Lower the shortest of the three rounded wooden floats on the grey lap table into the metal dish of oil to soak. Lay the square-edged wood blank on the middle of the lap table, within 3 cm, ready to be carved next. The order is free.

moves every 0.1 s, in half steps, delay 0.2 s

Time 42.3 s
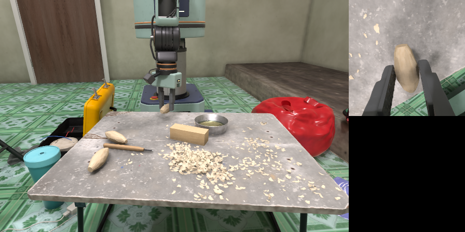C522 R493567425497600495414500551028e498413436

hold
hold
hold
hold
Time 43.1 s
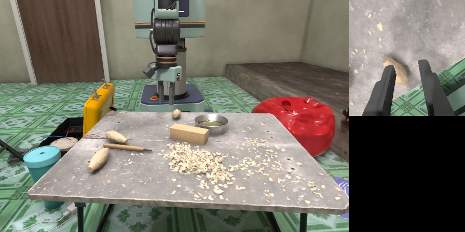C522 R493564425497600496414500551023e498409436

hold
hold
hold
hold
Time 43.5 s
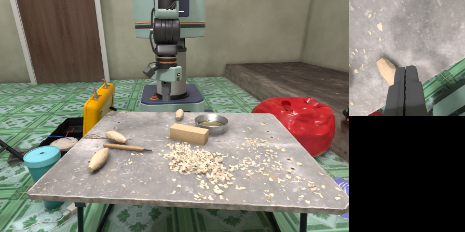C522 R493564425497600496414500551000e498409436

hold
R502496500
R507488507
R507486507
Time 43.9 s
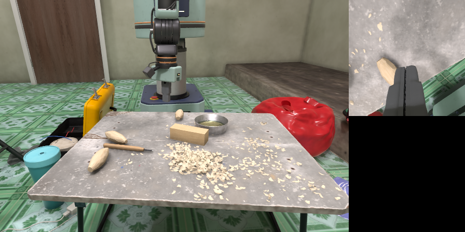C522 R493564425497600496414500551000e498409436

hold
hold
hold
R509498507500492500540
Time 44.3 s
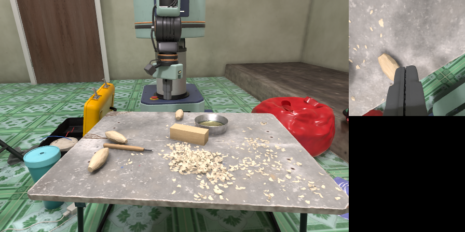C522 R494562426497600496414500551000e499407435

R519496516500482500540
R530494525500470500540
R536494529500462500540
R538492531500458500538
R538492529500458500500
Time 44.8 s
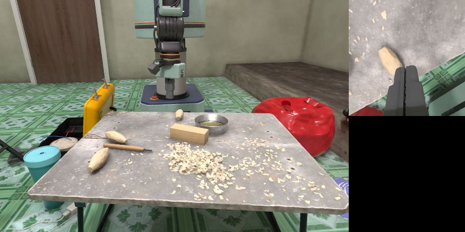C522 R497562428497600495410500543004e501407436

R532492527500466500500
R528492522500474498500
R517494513500484498500
hold
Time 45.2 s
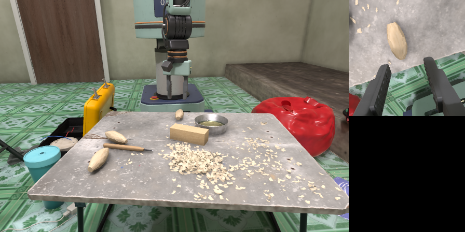C522 R503560433498600495402500521042e508406436

hold
hold
hold
R499510488
R496522474
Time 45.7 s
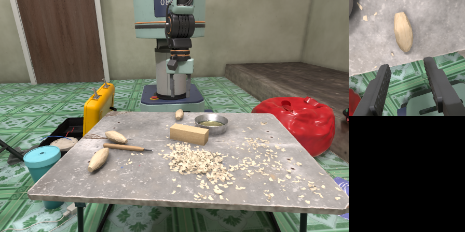C522 R505560435500600495401500514042e510405436

R495540459
R494552455
R495558465
R496554480
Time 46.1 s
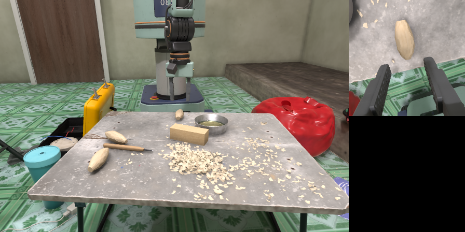C522 R505563431500600495401500514042e508408436

R499542494
R500528498498500502460
R502518500498500502460
R502510500498500500460
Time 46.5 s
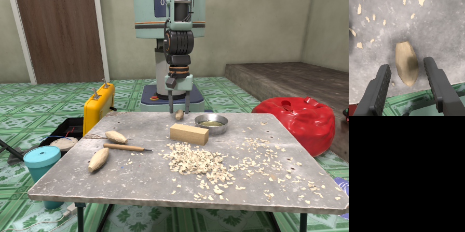C522 R504572427500600495401500514042e506418437

R500504500500500500464
hold
hold
R498500500
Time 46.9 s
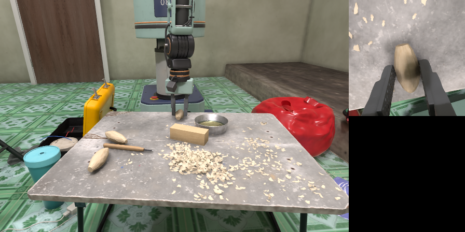C522 R504574427499600494401500514029e507420437

R498484500
R498466500
R500442500
R500434500
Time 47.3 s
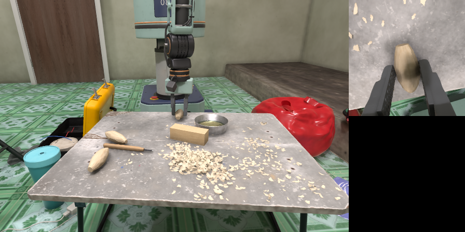C522 R504574427499600495401500514029e507420437

R500448502
R500472502
hold
hold
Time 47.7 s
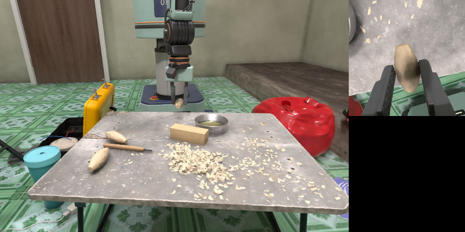C522 R504564427499600494401500514029e507410436

hold
R515488485
R533478471
R561474447
R580484436
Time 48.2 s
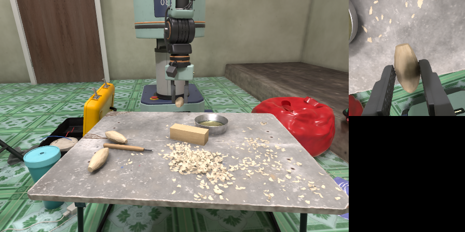C522 R505563426499600495401500514029e507409436

R593494425
R592502427
R577506438
R558506455
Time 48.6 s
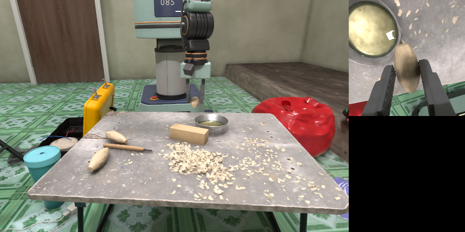C522 R518560415499600495401500514029e515407437

R534502473
hold
hold
hold
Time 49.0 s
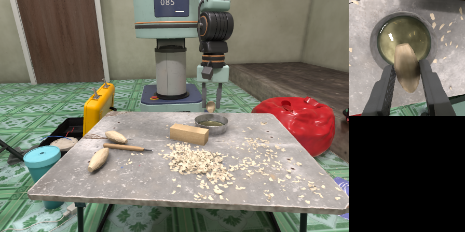C522 R528561407499600495401500514029e521411439

R497516488
R496532478
R496548478
R497552488
R500548496
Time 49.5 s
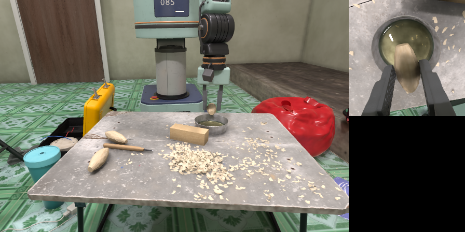C522 R528563405499600495401500514029e520414439

R500540500500500498512
R500524500
R500512500
R500504500498500500500
